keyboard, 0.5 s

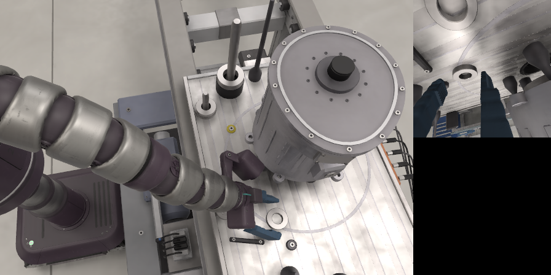R 178 858 198, 62 78 10, -2 -11 99, 76. Camera 906, 0 91 42, 100 0 0

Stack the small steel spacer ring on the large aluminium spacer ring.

> d19 f19 s2
